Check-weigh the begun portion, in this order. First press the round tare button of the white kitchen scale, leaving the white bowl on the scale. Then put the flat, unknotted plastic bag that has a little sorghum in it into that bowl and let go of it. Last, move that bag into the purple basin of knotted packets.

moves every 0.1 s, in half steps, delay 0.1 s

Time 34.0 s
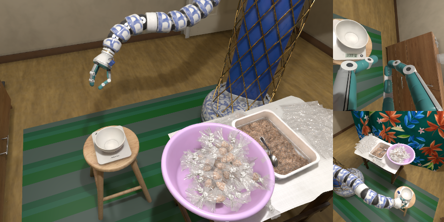C544 R414687487461560431410460516017t500464647i507502647m493502647e503643560

R499562498t500505500e501560502
R499562498t500505500e501558502
R497560500t500505500e501558502
R498560501t500505500e500558500
R500562500t500505500e501560502
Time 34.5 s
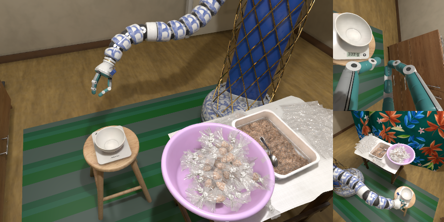C544 R414700487461560431410460516012t500473647i507502647m493502647e503655560

R499564498t500505500e501560502
R499564498t500505500e500560500
R499562498t500505500e500558500
R500560500t500505500e501558502
R497562500t500505500e501558502
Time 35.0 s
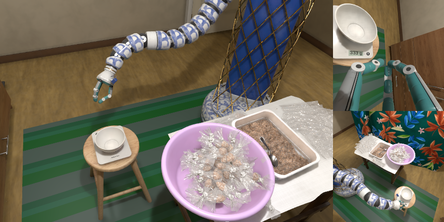C544 R414713487461560431410460516006t500481647i507502647m493502647e503668560

R499562498t500505500e500558500
R499560498t500505500e500558500
R500554500t500505500e502556499
R499546498t500505500e503550498
R499538498t500505500
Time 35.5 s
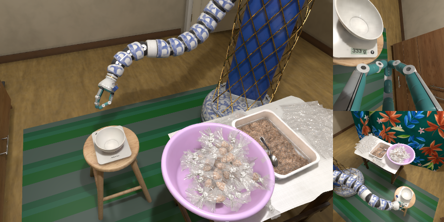C544 R414725487461560431410460516001t500488647i507502647m493502647e503680560

R499528498t500505500
R499518498t500506499i497499499m503499499e500516500
Rt500504497i493496496m507496496e502510499
Rt500504497i492496496m508496496
hold
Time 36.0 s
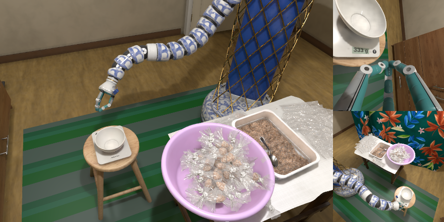C544 R414728487461560431410460517000t500492647i506503648m494503648e503686559

R500508500500500500500
hold
R499506498
R497520485i494496496m507496496
R491538467m506496496
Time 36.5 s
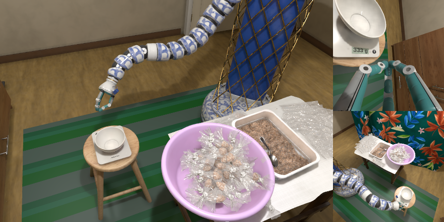C544 R414728487461560431410460517000t500491647i506503648m494503648e503686560

R488558448e464498498
R486566439t500505498e455500492
R488574435i494497497m506497497e454502483
R491578443e453500479
R494578453500500500500e457498477
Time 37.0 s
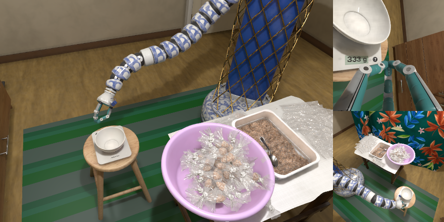C544 R412741475461560430410460516000t500491647i506503647m494503647e496685558

R494568470e466496480
R497556482
R499534491
hold
R498508497
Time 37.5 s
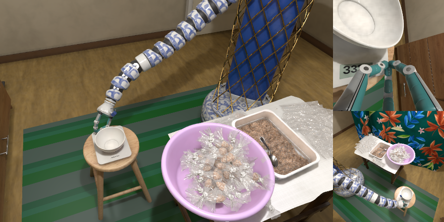C544 R411752471461560430410460516000t500492647i506503647m494503647e489685555

Rm505496497
Ri495497497
R500506500
Rt500504498
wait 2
R500510500
R500514500
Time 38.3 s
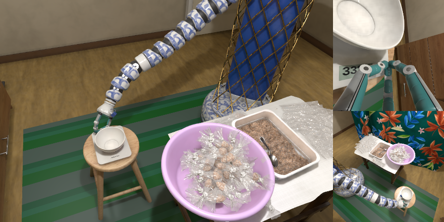C544 R411752470461560430410460516000t500491647i506503647m494503647e489685554

R499518498
R499518498
R500520497
R500520500
R500520500
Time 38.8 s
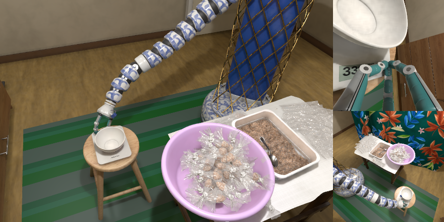C544 R411755470461560430410460516000t500491647i506503647m494503647e488685554

R500520497
R499520498
R500504500t500511494i484490489m515490489
R498502501t500519488i474484478m525484478
Rt500523485i469482473m530482473
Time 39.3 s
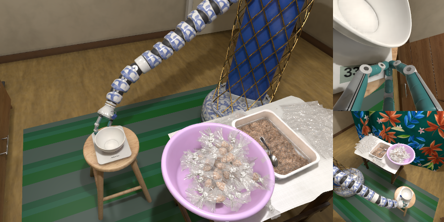C544 R411756470461560430410460516000t500493646i506503647m495504647e488686553

hold
hold
hold
R498492501
R498474501t500517489i476486481m524486481
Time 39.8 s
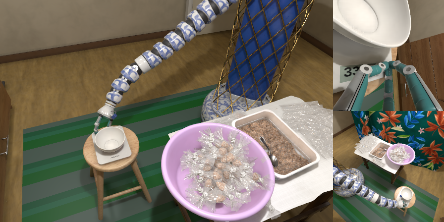C544 R411756470461560430410460516000t500494646i505503647m495503646e488686553

R497450510t500522485i470483474m529482474
R495434521
R489424532m530482474
R488430535i469483474
R491454529
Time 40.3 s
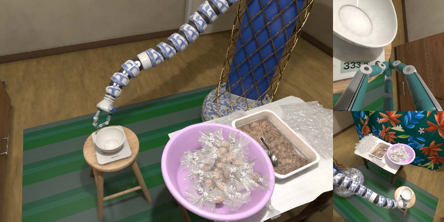C544 R411745473461561431410460516000t500494646i505503647m495503646e493687556

R493476515
R496492505t500518488i475485479m525485479
Rt500512493i482489487m518489487
Rt500505497i490494494m509494494
R502504499t500501499i496497497m504497497
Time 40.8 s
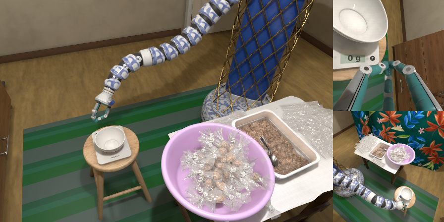C544 R409738477461560431410460516000t500493646i505502647m495503647e495688557

R517496496499506498500t500492501i505502500m495502500
R537486494495512496500t500476503i526515503m474514503e562524481
R556474492493518493500t500454501i538522502m461522502
R567466494490524490500i537522499m461523499
R576464493490526490500t500474497i525515497
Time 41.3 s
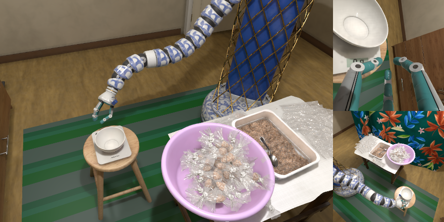C544 R414736477458560431410462522047t500466649i527514650m473514650e503691555

R581462494488530489500t500490498
R596458491486532488500
R606448491485536486500i501501499m499501499
R615444493487540485500
R619440492486542483500t500501500
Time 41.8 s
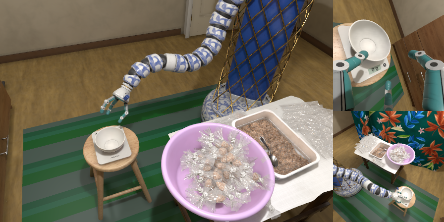C544 R433726475450558436414473543102t500441647i551529647m449529647e530695544

R624440491486544483500m501500500e667456424
R622438493484544484500e666440427
R622442493486542483500e659432434
R617442493486542483500
R616448492488540484500
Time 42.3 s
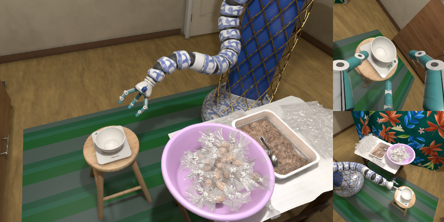C544 R459712474439558446429489569100t500442647i551528647m449529646e564686529

R616454492491536484500
R616460494496532483500
R619466495497528482500
R625474493502522479500
R630482497506518477500
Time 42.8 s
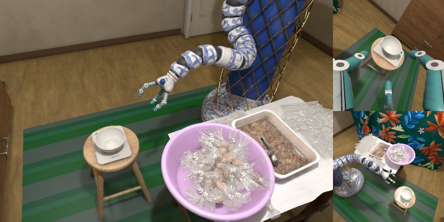C544 R484701474435563458447502585100t500442647i551528647m450529647e592672522

R634488496510512476500
R639496495513508474500e587460492
R635502498516504474500e576474493
R631506498518502473500e562484491
R625504497518502473500e556486490
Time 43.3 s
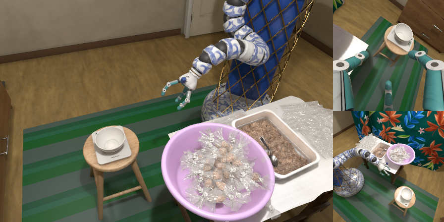C544 R510698474442574466455505589100t500442647i551528647m450529647e612663521

R627504493518502470500e551476486
R632508490519500467500e549468483
R636514485521500463500e541468478
R631516481522500462500
R615516480521500463500
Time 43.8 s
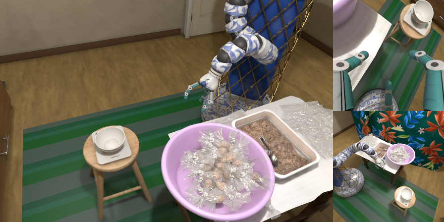C544 R542700473460589478456503590100t500442647i551529647m450529647e624659519

R595516479517500469500
R572514484513500474500
R550510487511500480500e500476483
R527506493e499482488
hold
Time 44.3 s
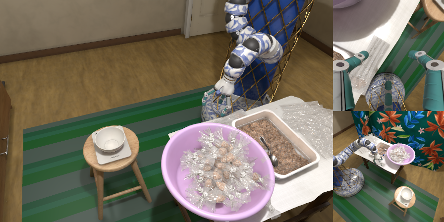C544 R561702470478597488457501590100t500442647i551529647m450529647e626655514

hold
hold
hold
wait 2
R498504501
hold
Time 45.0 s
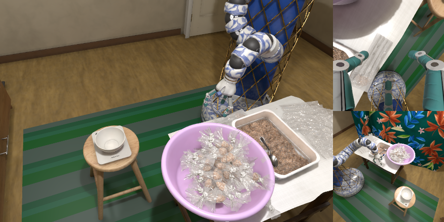C544 R563702470481598490457501590100t500442647i551529647m450529647e626654514

hold
hold
R501516494503502493500
R502532489505504487500
R505554482509506481500
R505568479511506478500
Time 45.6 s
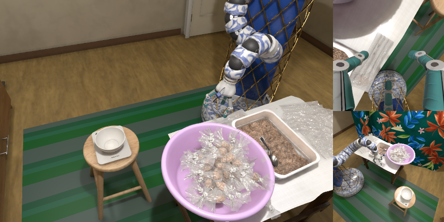C544 R564704469484598491458501591100t500442647i551529647m450529647e624654513

R506574481509504479500e452512487
R504570485508504480500e453512492
R504558488504502485500
R501542492502500489500
R501528494
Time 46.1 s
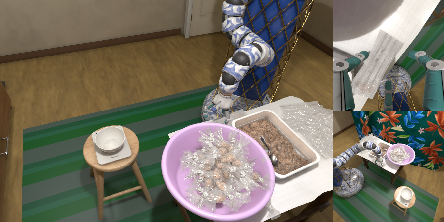C544 R566718466497600499461499592100t500442647i551529647m450529647e614658510

R499514498499500496500
hold
R497504500
hold
hold
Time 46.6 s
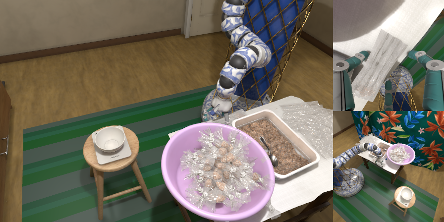C544 R566721465500600499461501592100t500442647i551529647m450529647e612659510

R497506500
R497510500
R497512500
R497514500
R499516498
R499516498
